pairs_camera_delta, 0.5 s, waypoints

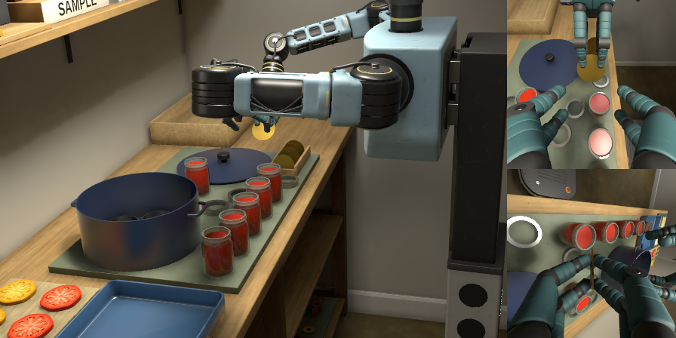R 31 -124 1838, -14 95 -27, -27 -30 -92, 0, tips 19 -7 130, 19 8 131, -19 8 131, -19 -7 131. L -3 -120 1733, 26 39 88, 95 6 -30, 65, tips 19 40 131, 19 -41 131, -19 -41 131, -19 41 131. Base. Camera 777, -6 -93 -37

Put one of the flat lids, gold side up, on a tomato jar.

R: position x=-15 y=+11 z=-40 rotation rx=-5.9 ry=+0.1 rz=+1.9 grip=+1 thumb thumb_x=+0 thumb_y=+8 thumb_z=-4 index index_x=+0 index_y=-13 index_z=-6 middle middle_x=+0 middle_y=-12 middle_z=-6 ring ring_x=+0 ring_y=+12 ring_z=-6 | L: position x=+0 y=+0 z=+0 index index_x=+0 index_y=+0 index_z=+0 middle middle_x=+0 middle_y=+0 middle_z=+0 ring ring_x=+0 ring_y=+0 ring_z=+0
